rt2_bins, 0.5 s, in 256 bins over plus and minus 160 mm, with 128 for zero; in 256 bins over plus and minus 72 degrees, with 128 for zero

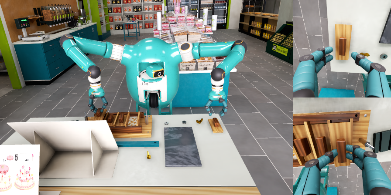R 388 -309 125, 0 -3 -100, 0 -100 3, 15, tips 0 -18 144, 12 15 146, -12 15 146. L 388 373 87, -1 4 -100, -1 -100 -4, 46, tips 0 32 145, 12 -31 147, -12 -31 147. Base. Camera 1518 65 696, -91 -7 -40, -5 100 -5

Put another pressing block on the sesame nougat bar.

0 128 128 128 128 128 128 254 128 128 128 128 128 128 128 128 128 128 130 124 128 128 128 163 128 128 128 128 128 128 128 128 128 128 128 128
